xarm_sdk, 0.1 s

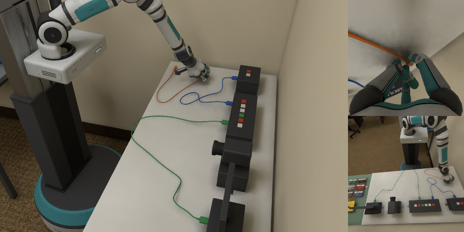R 573 481 20, 29 52 -81, 39 71 59, 39, tips 0 28 100, 10 -3 147, 20 28 147, -12 16 147, -20 -6 147. Base. Camera 970 -944 1012, -28 70 -66, 93 37 0
arm.set_servo_cartesian([572.8, 481.1, 19.5, 143.8, 0.0, 151.1])
arm.set_gripper_position(210)
arm.move_thumb(0.0, 27.9, 100.4)
arm.move_index(10.3, -3.4, 146.7)
arm.move_middle(20.2, 27.8, 146.8)
arm.move_ring(-11.8, 16.5, 146.8)
arm.move_little(-19.8, -6.4, 146.7)
base.move(0.0, 0.0, 0.0)

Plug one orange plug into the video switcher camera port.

arm.set_servo_cartesian([571.1, 482.6, 19.3, 143.8, 0.0, 151.1])
arm.set_gripper_position(211)
arm.move_thumb(0.0, 27.5, 100.0)
arm.move_index(10.0, -3.2, 146.6)
arm.move_middle(20.2, 27.9, 146.7)
arm.move_ring(-11.6, 16.3, 146.9)
arm.move_little(-19.7, -6.3, 146.8)
